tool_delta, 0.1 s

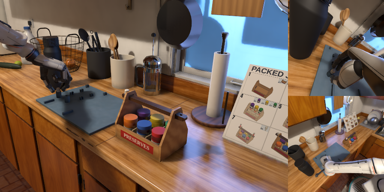R -423 430 1121, 5 100 5, 86 -7 51, 28, tips 22 42 176, 34 91 178, 9 91 178, -14 57 94, -30 55 84. Base. Camera 495, 1 38 92, 100 -2 0

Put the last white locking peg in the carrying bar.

R500500500500500500499t500502500i500498500m500497500r500500500l500500500 B500500500
